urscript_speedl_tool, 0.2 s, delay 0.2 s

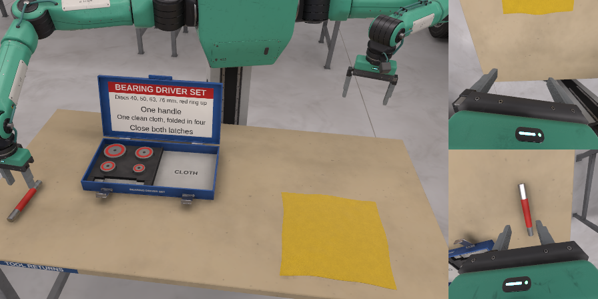R -570 786 758, 1 100 2, -98 0 18, 55. L 453 592 968, 0 100 0, -95 0 32, 110. Base. Camera 876, 2 65 76, 100 -3 0

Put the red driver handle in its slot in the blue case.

speedl(in_tool([0.004, 0.010, 0.013, 0.00, 0.04, 0.02]), a=5) # right
rq_move(129) # right
speedl(in_tool([0.000, 0.000, 0.000, 0.00, 0.00, 0.00]), a=5) # left
rq_move(0) # left
set_base([0.000, 0.000, 0.00])
